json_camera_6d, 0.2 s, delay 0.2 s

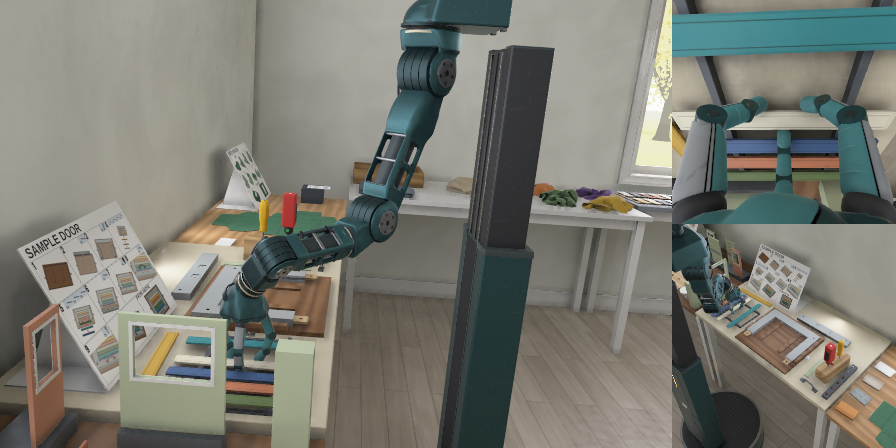R -188 273 1169, -6 97 24, 84 18 -50, 46, tips 0 -32 152, 27 15 153, -27 16 153. Base. Camera 1379, 7 -97 -24
{"arm": {"position": [-0.188, 0.273, 1.169], "rotation": [0.532, -0.172, 0.829, 0.845, 0.181, -0.504], "gripper": 0.046, "thumb": [0.000, -0.032, 0.152], "index": [0.027, 0.015, 0.153], "middle": [-0.027, 0.016, 0.153]}, "base": [0.000, 0.000, 0.000]}

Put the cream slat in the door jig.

{"arm": {"position": [-0.188, 0.275, 1.170], "rotation": [0.531, -0.172, 0.830, 0.845, 0.181, -0.503], "gripper": 0.039, "thumb": [0.000, -0.028, 0.152], "index": [0.023, 0.013, 0.153], "middle": [-0.023, 0.013, 0.153]}, "base": [0.000, 0.000, -0.001]}
